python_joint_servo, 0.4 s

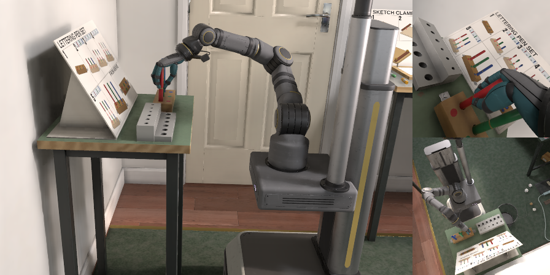R joints 91 60 119 106 -57 55 7, 487 -33 83, 22 9 -97, 90 37 24, 6, tips 12 30 103, 18 51 105, 3 48 105. Torso joints 266. Base. Camera 371 1404 472, -2 -93 -37, -100 1 4
arm.servo_j([1.584, 1.048, 2.077, 1.850, -1.002, 0.961, 0.119])
arm.gripper.move(0.006)
arm.move_thumb(0.012, 0.030, 0.103)
arm.move_index(0.018, 0.051, 0.105)
arm.move_middle(0.003, 0.048, 0.105)
torso.move(0.266)
base.move(0.000, 0.000, 0.000)

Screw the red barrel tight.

arm.servo_j([1.823, 0.258, 2.140, 1.895, -1.101, 1.071, 1.375])
arm.gripper.move(0.000)
arm.move_thumb(0.015, 0.046, 0.098)
arm.move_index(0.017, 0.041, 0.101)
arm.move_middle(0.003, 0.042, 0.102)
